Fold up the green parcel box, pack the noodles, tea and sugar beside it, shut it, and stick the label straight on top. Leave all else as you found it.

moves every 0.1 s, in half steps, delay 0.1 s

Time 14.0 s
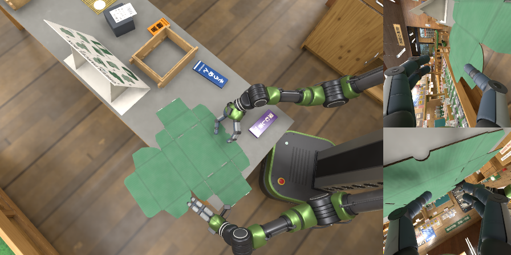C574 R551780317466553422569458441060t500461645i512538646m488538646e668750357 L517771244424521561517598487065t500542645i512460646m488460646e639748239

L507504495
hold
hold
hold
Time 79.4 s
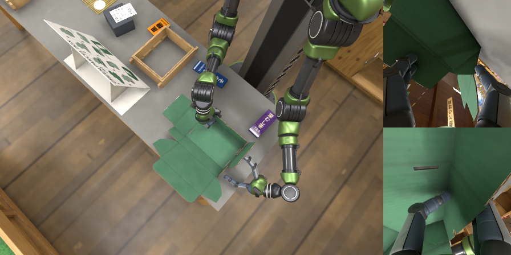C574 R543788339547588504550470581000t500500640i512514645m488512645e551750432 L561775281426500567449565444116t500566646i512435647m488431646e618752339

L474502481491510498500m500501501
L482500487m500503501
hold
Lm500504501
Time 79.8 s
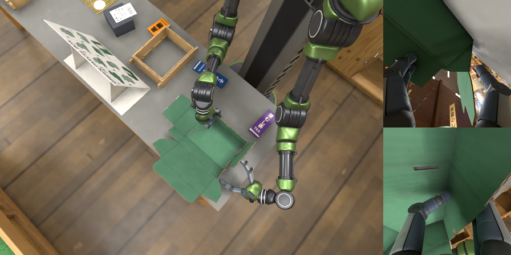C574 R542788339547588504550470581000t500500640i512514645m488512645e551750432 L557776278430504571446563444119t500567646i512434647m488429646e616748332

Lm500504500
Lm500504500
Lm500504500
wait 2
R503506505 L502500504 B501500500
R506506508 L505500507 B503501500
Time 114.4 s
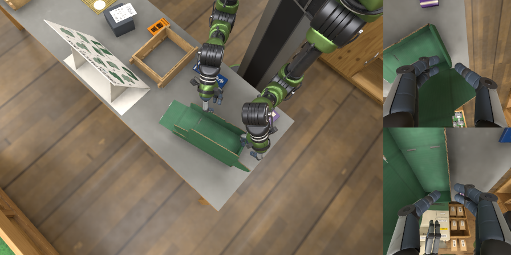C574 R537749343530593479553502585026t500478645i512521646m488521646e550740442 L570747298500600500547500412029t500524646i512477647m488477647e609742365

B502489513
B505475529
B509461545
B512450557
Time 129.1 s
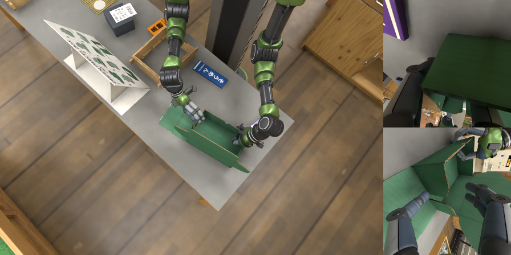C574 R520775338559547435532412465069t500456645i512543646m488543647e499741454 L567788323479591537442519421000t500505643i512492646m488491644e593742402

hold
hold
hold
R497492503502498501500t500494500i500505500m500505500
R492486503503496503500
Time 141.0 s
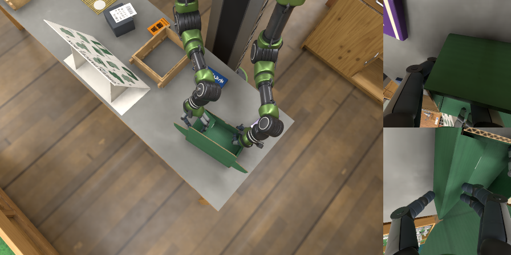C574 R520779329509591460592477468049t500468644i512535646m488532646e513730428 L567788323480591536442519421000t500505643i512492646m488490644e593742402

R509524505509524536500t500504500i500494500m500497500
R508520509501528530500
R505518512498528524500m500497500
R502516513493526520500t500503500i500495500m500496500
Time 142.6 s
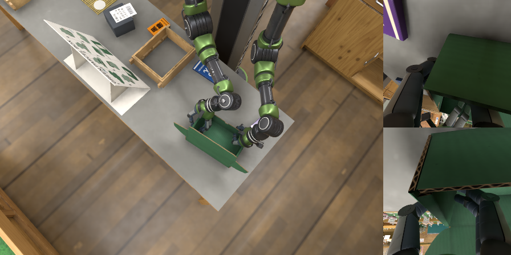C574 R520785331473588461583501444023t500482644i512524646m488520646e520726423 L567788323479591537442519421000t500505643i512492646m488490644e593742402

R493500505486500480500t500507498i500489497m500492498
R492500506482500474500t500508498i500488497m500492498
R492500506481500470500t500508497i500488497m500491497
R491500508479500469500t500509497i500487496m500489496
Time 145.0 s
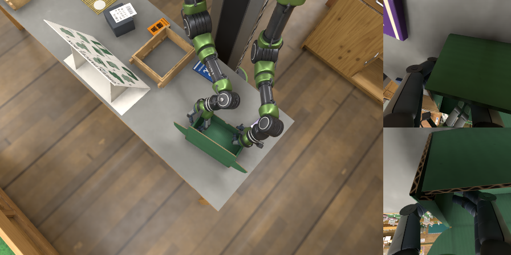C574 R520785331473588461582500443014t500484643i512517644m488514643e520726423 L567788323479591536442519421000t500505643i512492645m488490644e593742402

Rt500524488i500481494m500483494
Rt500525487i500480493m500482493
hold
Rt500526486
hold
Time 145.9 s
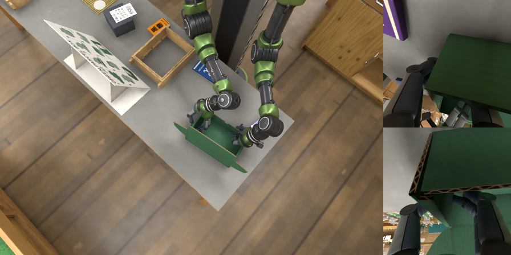C574 R520785332473588460582499443014t500485643i512517644m488514643e519727424 L567788323479591536442519421000t500505643i512492646m488490644e593742402

R491516508484498476500
R488516508479500469500
R488516508477500465500
R489514509476500464500t500522488m500480492
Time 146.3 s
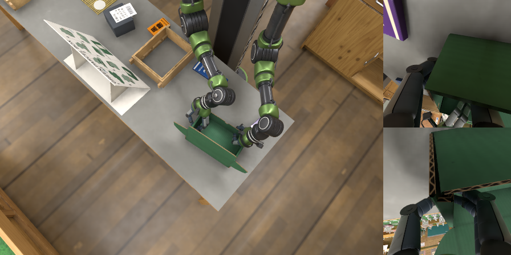C574 R519785332483587454582486444011t500487642i512515644m488515643e516730429 L567788323480591536442519421000t500505643i512492646m488490644e593742402

R491514508477498462500t500520490
R494512508476498461500t500519491i500483494m500478491
R495508506474500462500t500517492i500484494m500477490
R495508506476500464500
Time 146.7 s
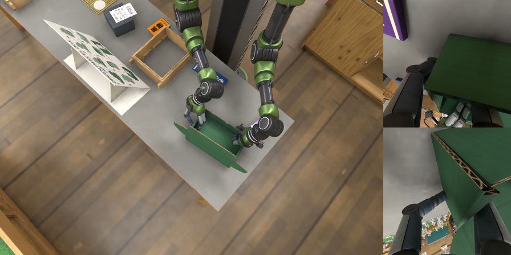C574 R518786333500582443577463448003t500493639i512511644m488515644e510736439 L567788323480591536442519421000t500505643i512492646m488490644e593742402

R496508505479500469500t500515493i500483492m500474488
hold
R497510503494500492500m500472486
R499510502506500508500
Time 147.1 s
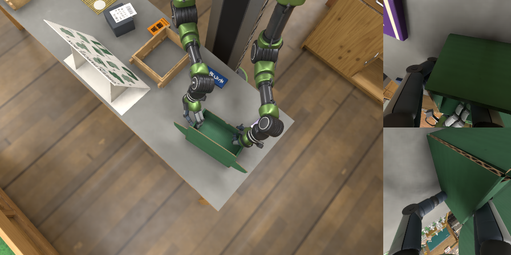C574 R518786333511575435570447452005t500492640i512512644m488516646e507738445 L567788323479591536442519421000t500505643i512492645m488490644e593742402

R502508501515498523500
R503508500524498534500
R504506498527500542500
R505506497532500546500
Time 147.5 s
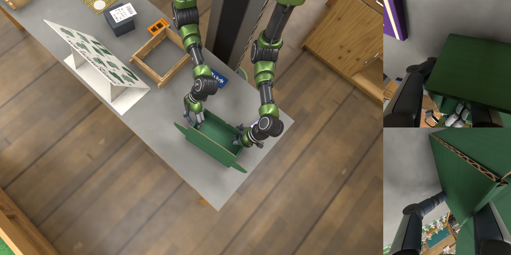C574 R518786333502581441576461448003t500493640i512512644m488515645e510735439 L567788323480591536442519421000t500505643i512492646m488490644e593742402

R505506497534500547500
R505506497532500546500
R504508498529502540500
R503508500522502529500m500477488
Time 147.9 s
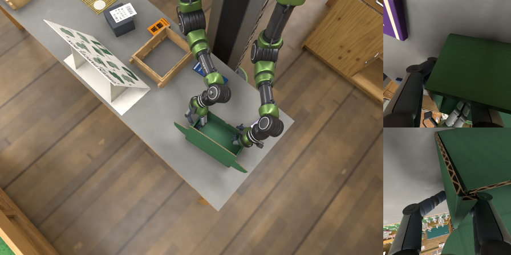C574 R518786332482587455582489444003t500492641i512511644m488512644e517729428 L567788323480591536442519421000t500505643i512492645m488490644e593742402

hold
R499508502508500509500
Rt500518491i500484494m500480490
hold
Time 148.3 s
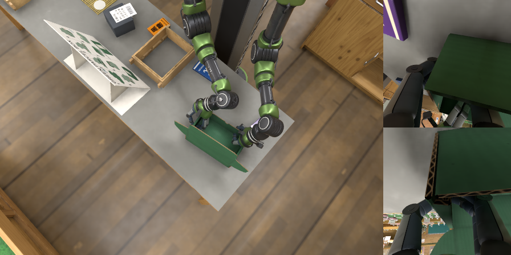C574 R519786332473588461582501443003t500491642i512511643m488511643e519727424 L567788323479591536442519421000t500505643i512492645m488490644e593742402

hold
Rt500516492i500486495m500483492
Rt500507497i500494498m500492497
R497508503t500499500i500501500m500501500
Rt500498500i500502500m500502500
Rt500497500i500503500m500503500
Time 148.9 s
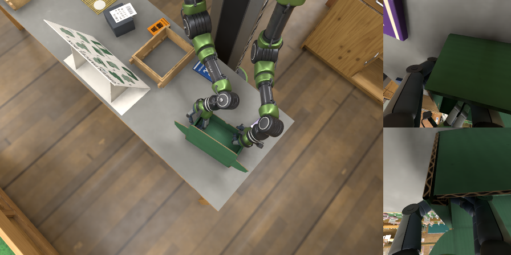C574 R519786332472588462582502443005t500490642i512512644m488512644e519726424 L567788323479591536442519421000t500505643i512492645m488490644e593742402

Rt500496500i500503500m500503500
Rt500493502i500506501m500506501
Rt500492503i500507502m500508502
Rt500492503i500506502m500506502
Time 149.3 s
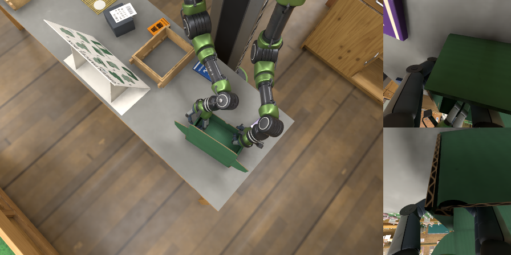C574 R518787332472588462582502443014t500485642i512517644m488516644e519727424 L567788323480591537442519421000t500505643i512492646m488490644e593742402

Rt500494502
hold
R502498501i500502501m500501501
Rt500499500i500503501
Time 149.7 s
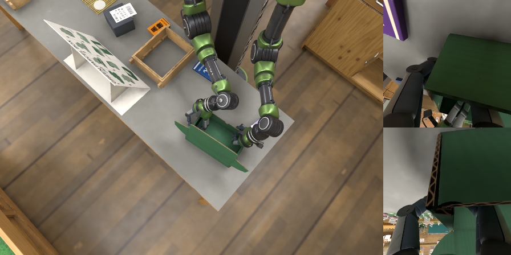C574 R518787333472588462582502443028t500477645i512522646m488522646e519727424 L567788323480591537442519421000t500505643i512492646m488490644e593742402

R502494501
R500492500
R498478499503496500500
R498462499506490500500i500499500
R497440497513482498500i500499500
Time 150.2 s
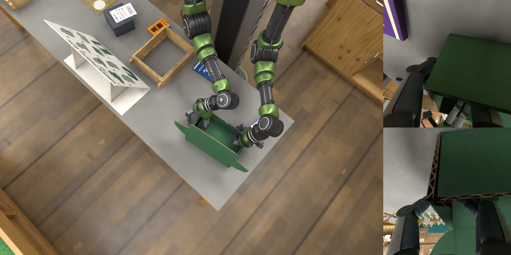C574 R518785332472589462583502444030t500476645i512524647m488523647e519727424 L567788323480591537442519421000t500505643i512492646m488490644e593742402

R495424496518474497500
R491418492527462496500
R487422491535450496500
R482438493539444494500
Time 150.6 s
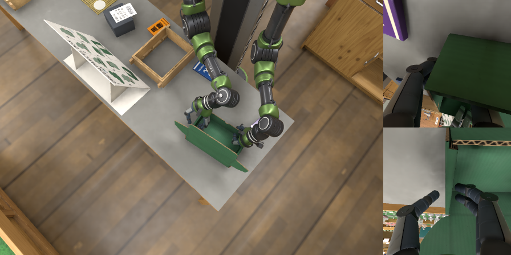C574 R518776332478592467589505455030t500476645i512523647m488523647e518727424 L567788323480591537442519421000t500505643i512492646m488490644e593742402

R480454496541444495500
R480472499532454496500
R484486500523468498500
R492494501511482499500
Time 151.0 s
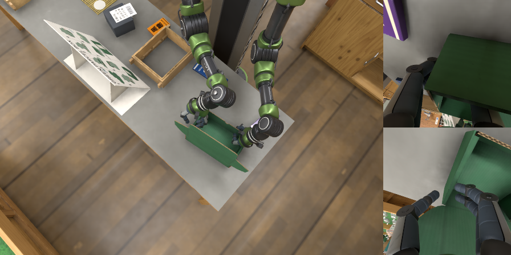C574 R516768331488598482598509483030t500476645i512523647m488523647e516725421 L567788323480591537442519421000t500505643i512492646m488490644e593742402

hold
hold
hold
hold
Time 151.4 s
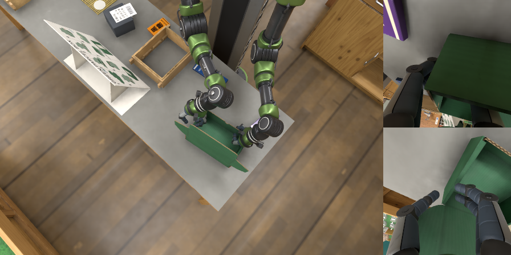C574 R514767331490598486599509491030t500476645i512523647m488523647e516725420 L567788323480591537442519421000t500505643i512492646m488490644e593742402

R500504503
R500508503
R500516503
R502524501
R502528501
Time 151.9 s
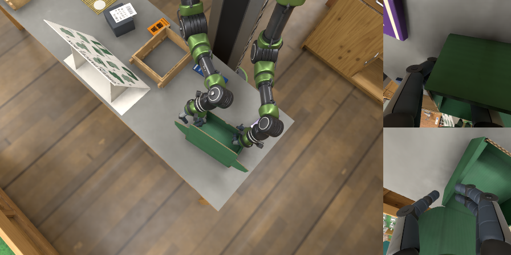C574 R515769331490598485599509491029t500476645i512522646m488523647e515725420 L567788323480591536442519421000t500505643i512492646m488490644e593742402

R500532503
R497538503
R495540503i500504503
R492540503i500506505
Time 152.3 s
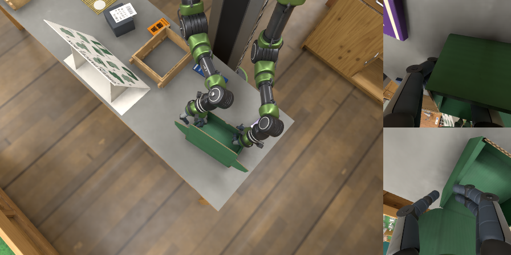C574 R516770331491598485599508491027t500476645i512518642m488523647e516725420 L567788323479591536442518421000t500505643i512492645m488491644e593742402

Ri500510507
Ri500513508
Ri500516509
Ri500519510
Ri500521510
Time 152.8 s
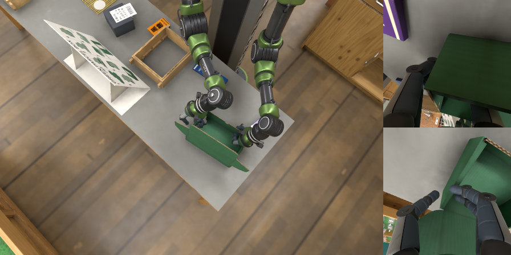C574 R515771331491598485599507491025t500476645i512513641m488523647e515725420 L567788323479591536442518421000t500505643i512492645m488491644e593742402

Ri500524510
R495534506i500526510
Ri500527509
Ri500528509
R496534505i500529508 Lt500480488i500518491m500515493
R496528505i500530508 L499512504t500493497i500507498m500505498
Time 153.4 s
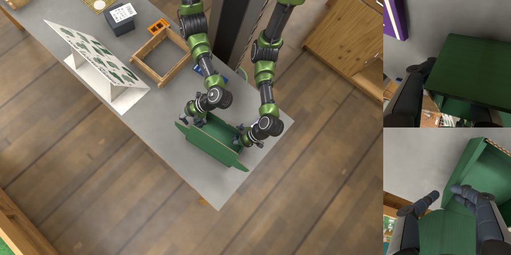C574 R515770331492598485599507491025t500476645i512514643m488523647e515725420 L567788323479591536442518421000t500505643i512492645m488491644e593742402

R498516506i500531508 L499510504t500501500i500499500m500499500
R498496506i500532508 Lt500502500i500498500m500498500
R501478511t500496500i500536506m500504500 L499508504t500503500i500497500m500497500
R507466522503494500500t500488500i500546501m500512500 L499504504t500505501i500496501m500497500
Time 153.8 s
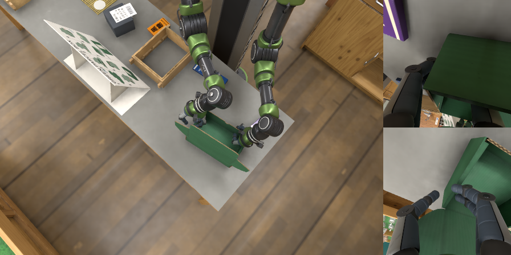C574 R514769331491598485599508491027t500476645i512517646m488523647e515725420 L567788323480591536442519421000t500506642i512490645m488489645e593742402

R516460537504486498500t500480500i500555495m500520500 L500500506502502501500t500516503i500489501m500490501
R522470561505478497500t500478500i500547490m500522500 L500496506499504502500t500520504i500487502m500490502
R522478579507470495500i500503497 L500492506497506503500t500522504i500488501m500494501
R523488596508466494500i500483502 L500488503495504503500t500521504i500496500
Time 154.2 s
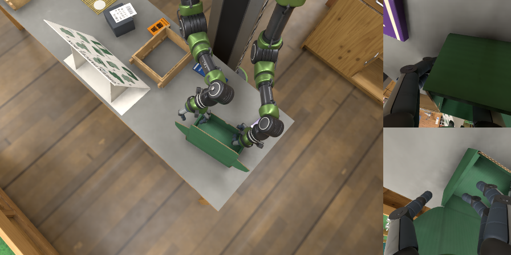C574 R517764337493599487600507499086t500455646i512573644m488543647e515729426 L567788323480591537441518421017t500514643i512480646m488479646e593742403

R525492606511460493500i500478504 L500486503492502506500t500518503i500501500
R530494613511458493500i500486502 L503482503488500508500t500513503
R531494618510454495500i500493500 L506476502482496511500t500507502
R532494622510454495500 L510460503482494511500t500494500
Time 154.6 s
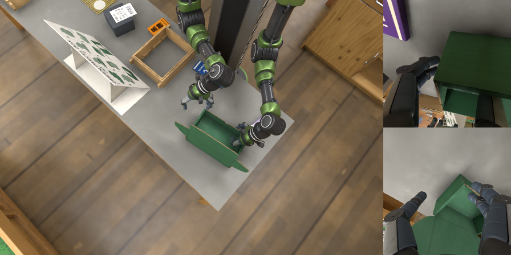C574 R521763352499600491598503519082t500450645i512551647m488548647e513736440 L567786323477592533440513421038t500533646i512479646m488479646e593742405

R533494625508452497500 L512444502482492511500t500489499
R534496626508452499500 L515426497487494510500
R533496625508450499500 L522414490t500494499
R534496624507450501500 L538410477495498503500
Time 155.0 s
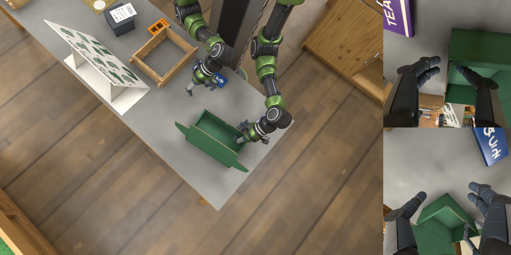C574 R526762369502600495591501541081t500450645i512549647m488548647e510740452 L569779323471593524442503419029t500525646i512479646m488479646e593742408

R534496624506450500500 L554412467
R535494625504452501500 L569420456
R534494624505452504500 L576432454
R530494613503456503500 L565448461
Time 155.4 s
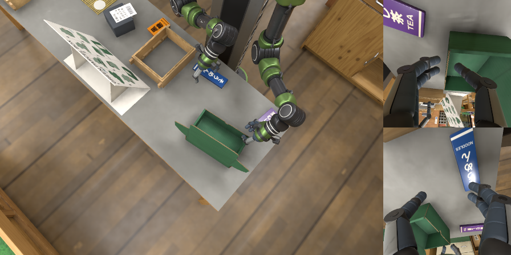C574 R531761388502600498577500563081t500450645i512549647m488548647e505742467 L576766318469593522443500418027t500523645i512479646m488479646e594742402

R526496596502462504500 L547466472500500500500
R517498570502474501500 L527480484
R511500543502484501500
R505500522
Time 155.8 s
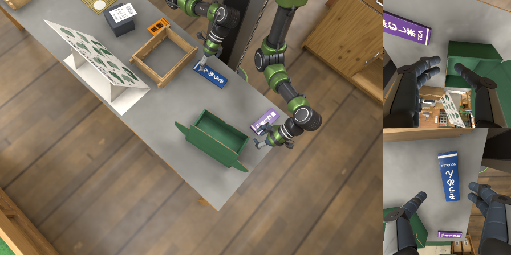C574 R535760403500600499562501578081t500450645i512549647m488548647e498742478 L584759312469593522443500418027t500523645i512479646m488479646e597741393

hold
hold
hold
hold
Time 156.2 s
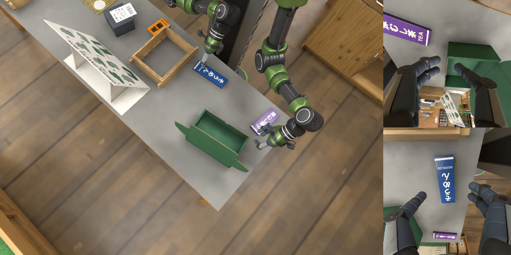C574 R536761406500600500560500580081t500450645i512549647m488548647e496742479 L585759312469593522443500418027t500523645i512479646m488479646e597740392

L482500511497508497500t500502500i500498500m500498500
L458500522494520495500
L419502539488542490500t500501500
L385504555482562484500
L359506569475582484500
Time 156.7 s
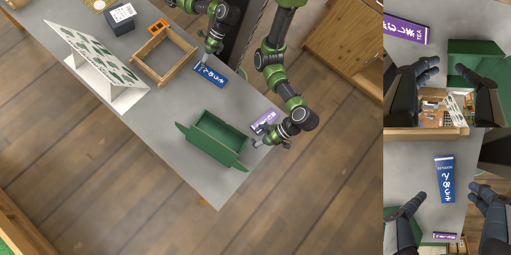C574 R536761406500600500560500580081t500450645i512549647m488548647e496742479 L580759314473594522436500423030t500524645i512478646m488477646e596741394

L344504578470594485500
L338504585468604488500
L337504587468608491500
L336510584470614495500
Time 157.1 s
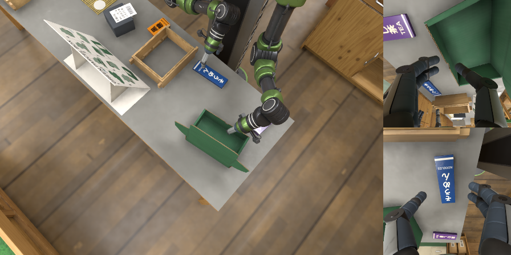C574 R536761406500600500560500580081t500450645i512549647m488548647e496742479 L558760324491598516408499460030t500524645i512477647m488477646e591742400

L338516580474614499500
L348526567480608502500
R500500503 L364534555487598502500
L397540538492574503500
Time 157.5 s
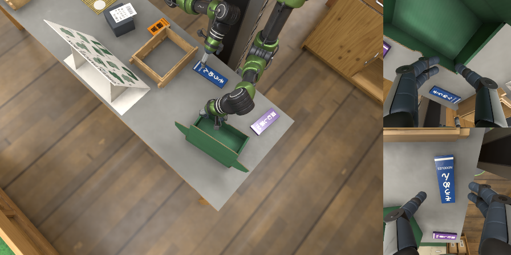C574 R536761406500600500560500580081t500450645i512549647m488548647e496742479 L534762336500600504402500518030t500524645i512477647m488477646e587742401

L428544526496552502500
L461542514
L481538507500514503500
L495532503
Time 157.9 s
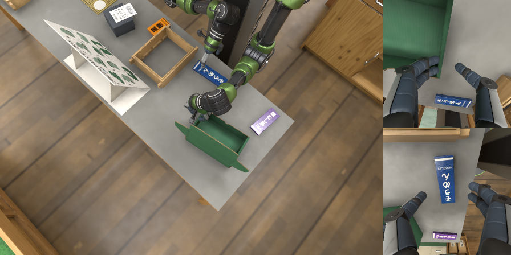C574 R536761406500600500560500580081t500450645i512549647m488548647e496742479 L520769341501600500413501550030t500524645i512477646m488477646e583741398

L499532502m500500501
L499532502
L499530502m500496504
Lm500490507
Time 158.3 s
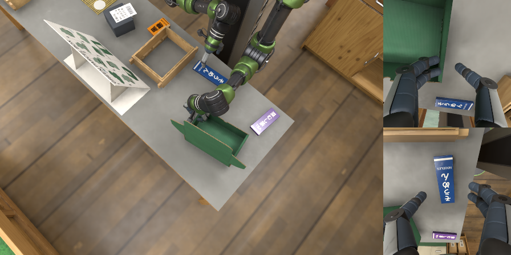C574 R536761406500600500560500580081t500450645i512549647m488548647e496742479 L519772341500600500415500552025t500524645i512477646m488487640e583741398

Lm500485509
Lm500479510
Lm500474512
Lm500469512
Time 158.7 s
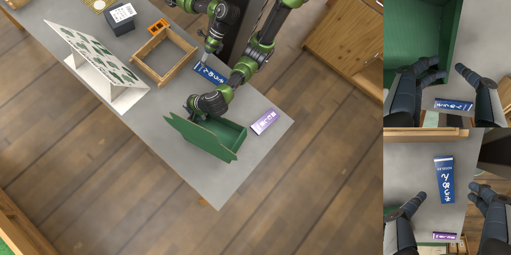C574 R536761406500600500560500580081t500450645i512549647m488548647e496742479 L519773342500600500415500552021t500524645i512477646m488494638e583741398

Lm500465512
Lm500461512
Lm500459511
Lm500458510
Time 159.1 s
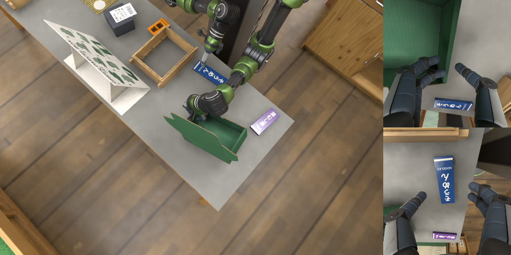C574 R536761406500600500560500580081t500450645i512549647m488548647e496742479 L519772342499600500415499552023t500524645i512477646m488491641e583741398

Lm500458509
Lm500458508
Lm500461507
hold
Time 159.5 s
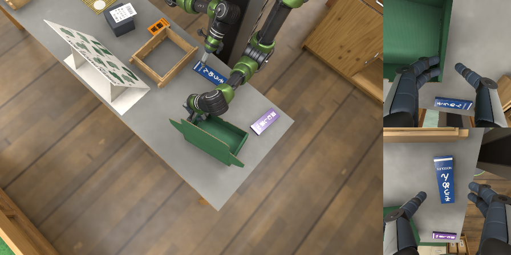C574 R536761406500600500560500580081t500450645i512549647m488548647e496742479 L519771341500600500415501552032t500524645i512475647m488475644e583741398

Lm500491502
Lm500520499
Lm500526498
Lm500521497
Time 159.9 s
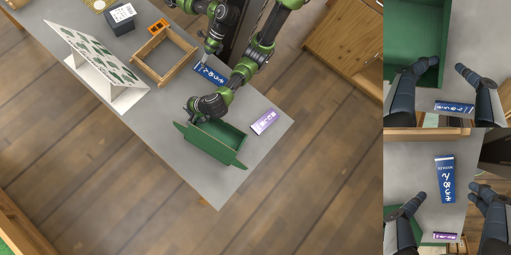C574 R536761405500600500560500580081t500450645i512549647m488548647e496742479 L519775341500600500415500552038t500524645i512477647m488461649e584741399

L502498501
hold
hold
hold
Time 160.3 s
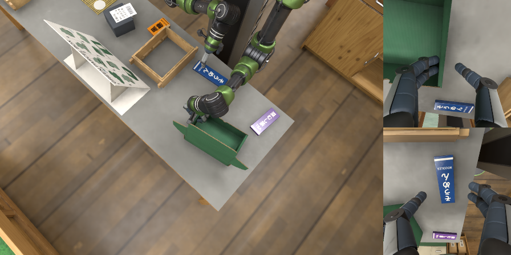C574 R536761406500600500560500580081t500450645i512549647m488548647e496742479 L519775341500600500415499552030t500524645i512477647m488476647e584741399

hold
L503488503
L504476501498498499500
L512460495497484497500
